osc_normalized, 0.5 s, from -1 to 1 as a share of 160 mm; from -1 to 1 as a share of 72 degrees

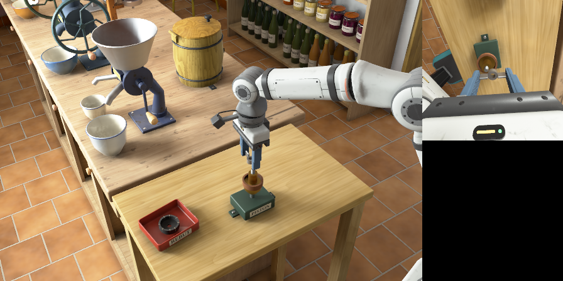R 593 100 168, 0 0 -100, 93 -36 0, 51. Camera 14 772 946, 57 -53 -63, -70 -71 -4

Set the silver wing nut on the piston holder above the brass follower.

[-0.065, 0.015, -0.005, 0.000, 0.001, 0.005, 0.23]
